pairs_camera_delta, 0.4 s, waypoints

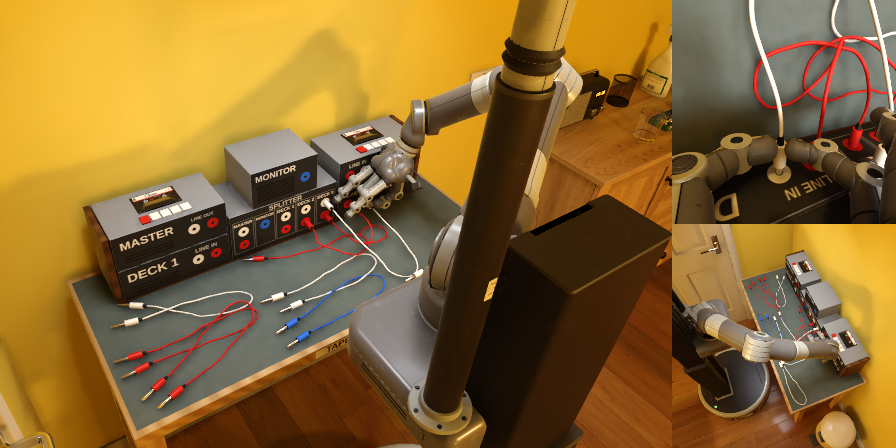R 91 -47 1558, -45 76 47, -74 -2 -67, 5, tips 0 -18 159, 30 95 176, 0 11 160, -30 95 176. Camera 996, 4 -78 -63

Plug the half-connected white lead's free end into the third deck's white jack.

position x=-1 y=-2 z=+1 rotation rx=+1.3 ry=-1.3 rz=-0.5 grip=+3 thumb thumb_x=+0 thumb_y=-2 thumb_z=+0 index index_x=+0 index_y=-1 index_z=+0 middle middle_x=+0 middle_y=+2 middle_z=+0 ring ring_x=+0 ring_y=-1 ring_z=+0
